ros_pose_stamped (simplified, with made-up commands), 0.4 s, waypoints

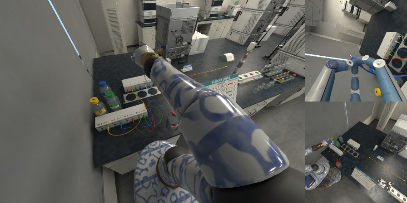R 525 -4 574, 98 -7 -21, -19 22 -96, 1, tips 0 -4 139, 10 2 143, -11 2 143. Base. Camera 12 123 797, 62 -23 -75, -35 -94 0
pose: {position: {x: 0.5251, y: -0.0040, z: 0.5745}, orientation: {x: -0.468, y: 0.621, z: -0.413, w: 0.475}}
gripper: {position: 0.0006}
thumb: {thumb_x: 0.0000, thumb_y: -0.0037, thumb_z: 0.1389}
index: {index_x: 0.0098, index_y: 0.0023, index_z: 0.1428}
middle: {middle_x: -0.0109, middle_y: 0.0023, middle_z: 0.1431}
base: {forward: 0.0000, left: 0.0000, turn_left: 0.000}

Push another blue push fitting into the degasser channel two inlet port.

pose: {position: {x: 0.4906, y: 0.0944, z: 0.4434}, orientation: {x: -0.557, y: 0.663, z: -0.348, w: 0.360}}
gripper: {position: 0.0188}
thumb: {thumb_x: 0.0000, thumb_y: 0.0094, thumb_z: 0.1297}
index: {index_x: -0.0192, index_y: -0.0108, index_z: 0.1178}
middle: {middle_x: 0.0181, middle_y: -0.0106, middle_z: 0.1181}
